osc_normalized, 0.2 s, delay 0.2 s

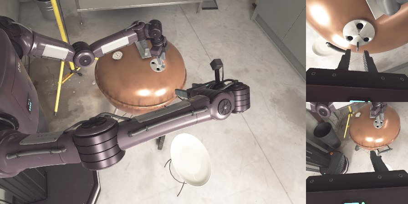R 651 -107 1192, -25 71 -66, 97 23 -11, 62. L 719 306 915, 27 -5 -96, 60 79 13, 30. Camera 361 -524 1788, 22 53 -82, 96 -27 9

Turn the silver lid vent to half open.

[0.000, 0.000, 0.000, 0.000, 0.000, 0.000, -0.13, 0.013, 0.001, -0.039, 0.000, 0.000, 0.000, 0.46]
